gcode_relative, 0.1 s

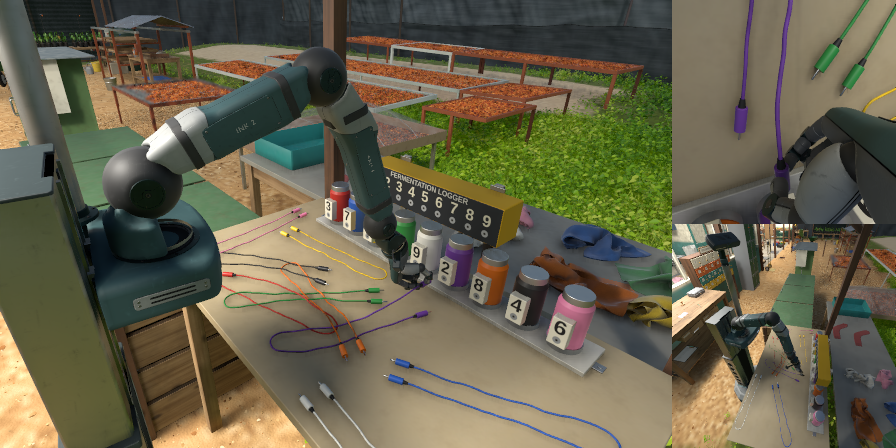R 654 -62 928, 76 -47 -45, -11 59 -80, 0, tips 18 34 106, 18 59 108, 5 40 64. Base. Camera 5 -672 1540, 46 76 -46, 85 -52 0

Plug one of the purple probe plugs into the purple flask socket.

G91 G1 X7.9 Y1.3 Z-6.8 A-0.2 B0.6 C0.3 S0.0
